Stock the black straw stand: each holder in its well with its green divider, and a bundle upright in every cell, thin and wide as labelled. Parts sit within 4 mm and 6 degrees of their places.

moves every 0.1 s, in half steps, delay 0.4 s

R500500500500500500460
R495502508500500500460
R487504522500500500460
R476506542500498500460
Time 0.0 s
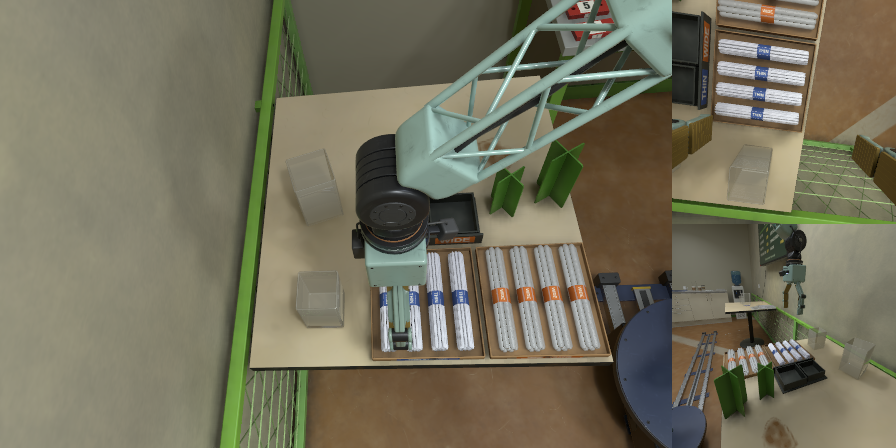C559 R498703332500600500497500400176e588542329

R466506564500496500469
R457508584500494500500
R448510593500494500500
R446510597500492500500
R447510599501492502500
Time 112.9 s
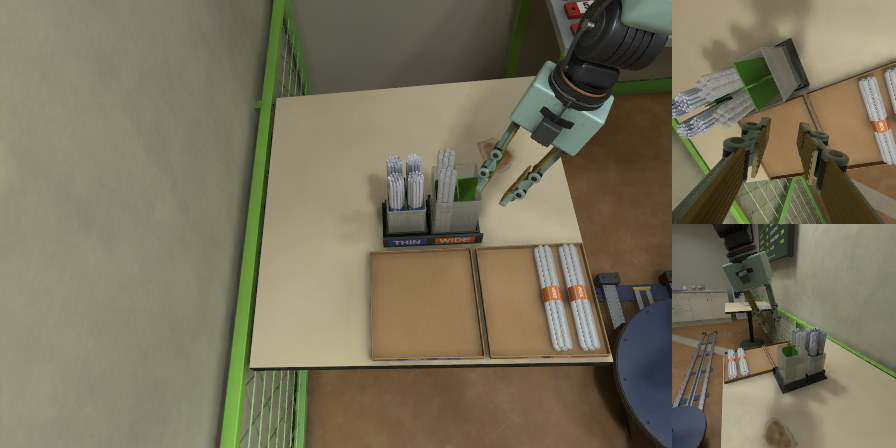C559 R551705379468595498581527448039e624518359

R535550442528490484500
R534544443529490485500
R534542443530490484500
R533542441529490483500
R531540442529490483500
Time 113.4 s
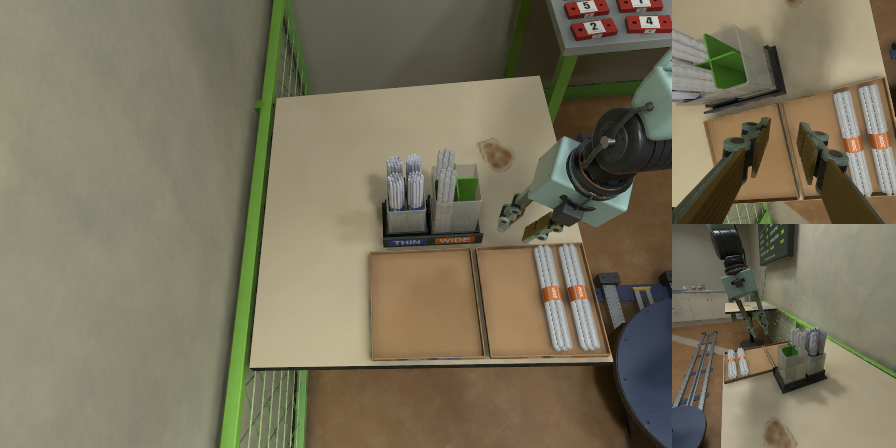C559 R559716362478595522590529466039e610524337

R529538443529492483500
R527538440531492482500
R528540437530492480500
R528540437530494480500
R526538438530494480500
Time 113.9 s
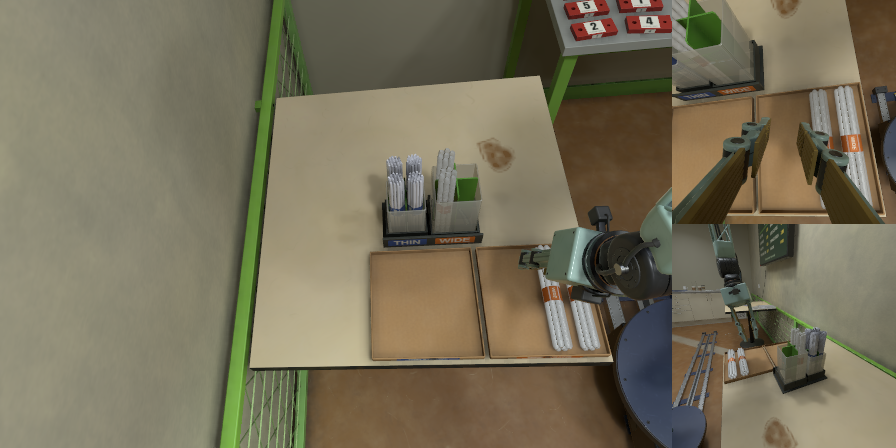C559 R568727347487588546596523482039e595537307

R524540439530494480500
R523538445527494482500
R519536454521494485500
R513532471513496490500
R505526485507498496500
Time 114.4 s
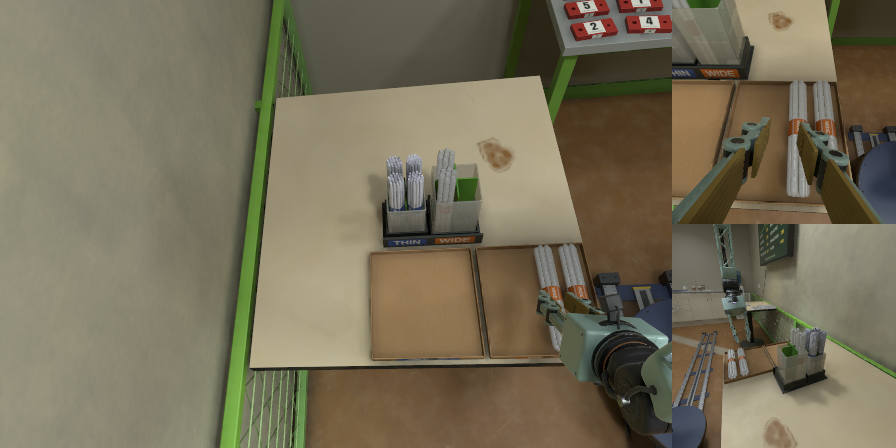C559 R575737330498573569599509493039e585560272

R500514496
hold
R501500502497500499500
hold
R500500500
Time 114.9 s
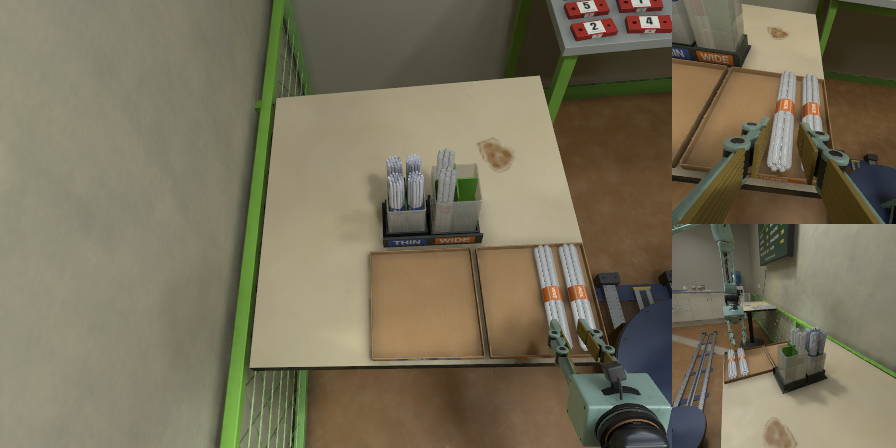C559 R579745321502561579600500498039e582576257

R499504498
R499516498
R500528500
R498532501
R497532499
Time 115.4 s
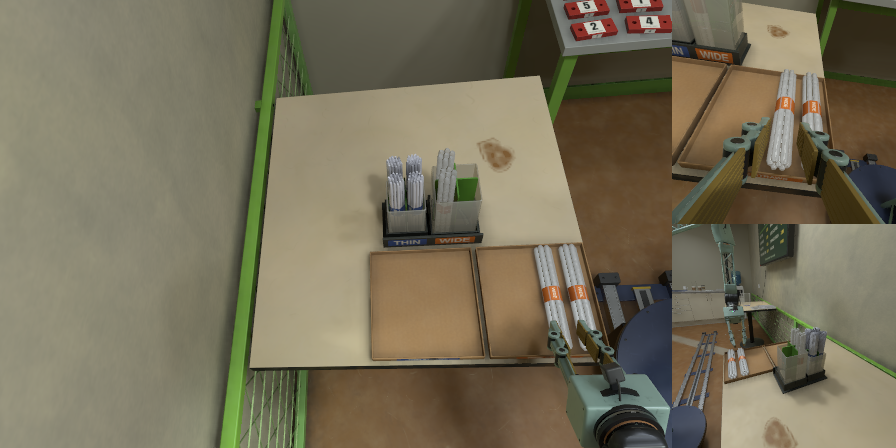C559 R579745321502562579600500498039e582576257

R499530498
R502524499
hold
hold
hold
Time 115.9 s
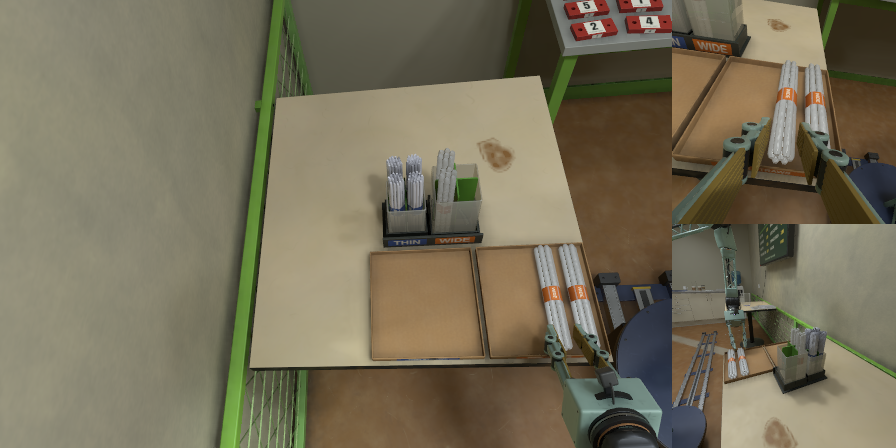C559 R579753321502561579600500498039e578584255

hold
hold
R500500500500500500495
hold
hold
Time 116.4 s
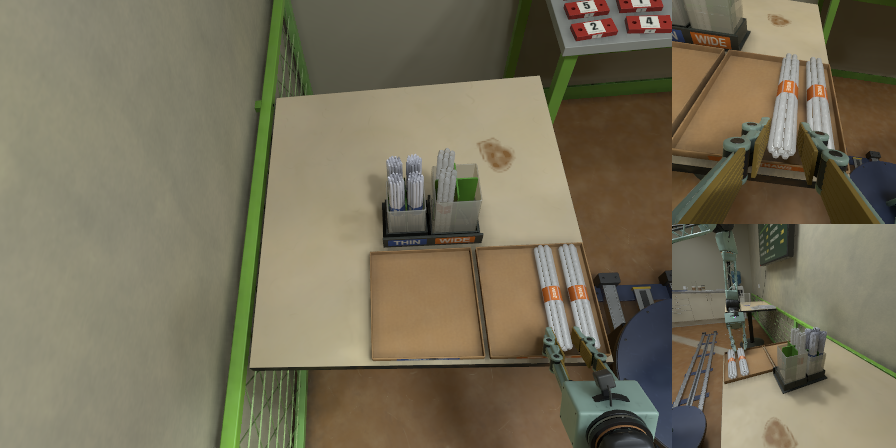C559 R579755321502562579600500498039e578585255

hold
hold
R500500500500500500497
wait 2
R500486500
R498468501
R497446506495502503500
R492432514488502507500
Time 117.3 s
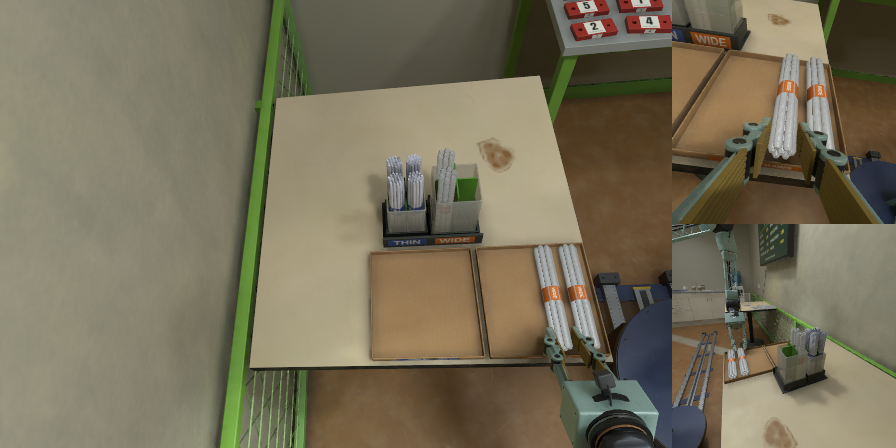C559 R579755321502562579600500498036e578585255

R490430527479504512500
R486436536473506518500
R483442542470506520500
R482446541469506518500
R482448541469506518500
